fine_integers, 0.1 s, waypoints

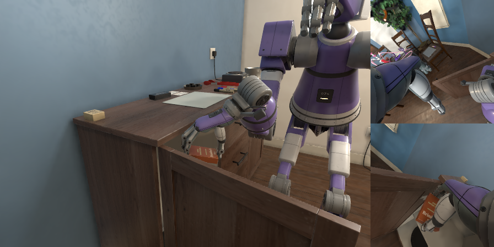R 562 -272 748, 7 -17 -98, 55 -81 18, 80, tips 15 -1 124, 21 94 126, 4 95 125, -12 94 122. L 519 -46 1062, 0 0 -100, -100 0 0, 96, tips 15 12 123, 21 -106 124, 4 -106 125, -13 -107 122. Camera 1053 -4 1033, -79 -52 -33, -55 84 -3
56169,-27188,74763,28262,8603,246,8008,1501,-59,12432,2065,9435,12568,387,9464,12525,-1220,9440,12156,51930,-4581,106221,22213,-22214,1,9600,1508,1201,12308,2106,-10570,12422,399,-10625,12528,-1252,-10686,12156

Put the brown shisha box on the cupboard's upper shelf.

54342,-31055,64834,28807,7955,101,6580,1526,1833,12536,2103,8378,12661,402,8911,12518,-1266,9225,12186,51911,-4580,106205,22209,-22217,-10,9600,1508,1201,12308,2107,-10570,12422,399,-10625,12528,-1252,-10686,12156
